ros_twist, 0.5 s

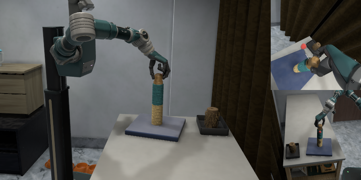R 530 -40 283, 0 0 -100, 87 49 0, 35, tips 14 21 124, 24 70 125, 7 71 125, -10 43 56, -22 42 51. Base. Camera 817 -1364 574, -29 92 -26, 95 30 1

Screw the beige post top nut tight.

twist: {linear: {x: 0.000, y: 0.000, z: 0.000}, angular: {x: 0.01, y: 0.01, z: -1.91}}
gripper: {position: 0.020}
thumb: {thumb_x: -0.003, thumb_y: -0.032, thumb_z: 0.014}
index: {index_x: 0.002, index_y: 0.019, index_z: 0.006}
middle: {middle_x: -0.001, middle_y: 0.017, middle_z: 0.008}
ring: {ring_x: 0.001, ring_y: 0.002, ring_z: -0.002}
little: {little_x: 0.000, little_y: 0.000, little_z: 0.000}
cmd_vel: {linear: {x: 0.000, y: 0.000}, angular: {z: 0.000}}
